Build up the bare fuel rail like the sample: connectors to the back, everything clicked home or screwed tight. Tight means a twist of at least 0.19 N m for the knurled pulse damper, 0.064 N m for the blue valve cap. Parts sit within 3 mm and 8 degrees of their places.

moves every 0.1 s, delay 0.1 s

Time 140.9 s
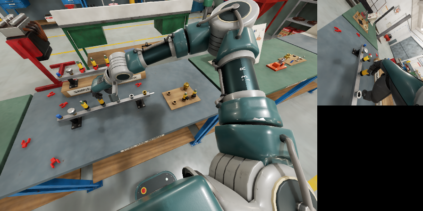C554 R442595337487595527401485505052t515513624i524580625m506581625r490540565l479539559e550527328

R555504510498532509500
R556504510498532508500
R555504510497532507500e546522485
R555505510496533506500e540516483
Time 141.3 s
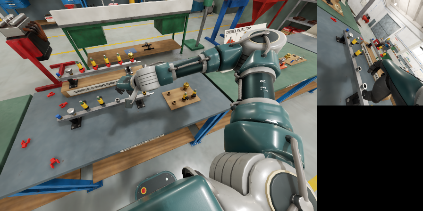C554 R466597342488595528417475550052t515513624i524580625m506581625r490540566l479539560e573539323

R555505511495534505500e535512482
R556505512494534503500e530509482
R556505512493534502500e527507482
R556505512492534501500e525505482
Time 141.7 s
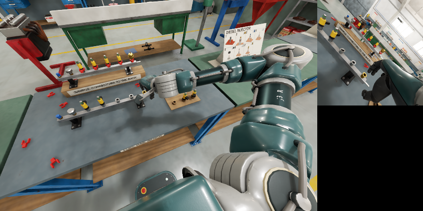C554 R491600347495597524454476586052t515513624i524580625m506581625r490540566l479539560e587544315

R557505512491535501500e522504482
R557504513491535501500e521503482
R557505513491534500500e518503483
R556505513490534501500e517502483
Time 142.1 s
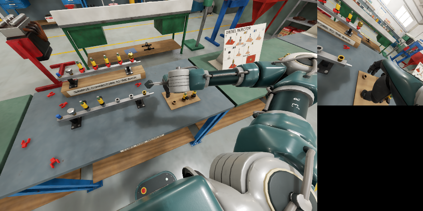C554 R516602352501599512503488599052t515513624i524580625m506581625r490540566l479539560e596545307

R553506512491533502500
R547508511493529502500
R538510508495523501500
R525510505498517500500
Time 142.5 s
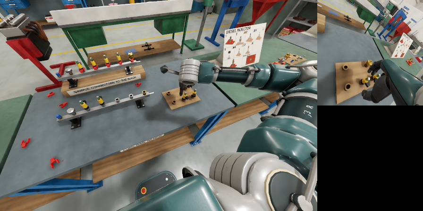C554 R537605356500600501544500590052t515513624i524580625m506581625r490540566l479539560e601547301

R514508502499510500500
R505506500500504500500
R501503499500502500500
hold
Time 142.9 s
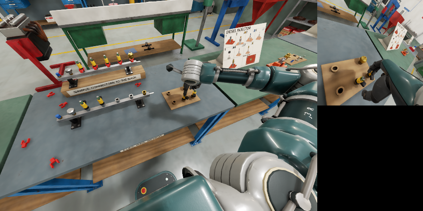C554 R541608357499600500553500585052t515513624i524580625m506581625r490540566l479539560e602548300

hold
hold
R500499499
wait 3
R499504501t500505500i500495500m500495500
R499509503
